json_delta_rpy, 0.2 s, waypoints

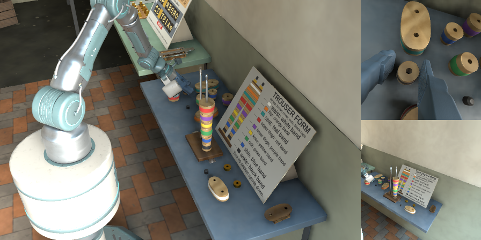R 611 297 24, 66 -19 -73, -22 -97 5, 43. Base. Camera -8 -1138 1041, 29 74 -60, 92 -39 -4

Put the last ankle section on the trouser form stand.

{"arm": {"position": {"x": 0.1, "y": 0.2, "z": 0.4}, "grip": 0.29}}
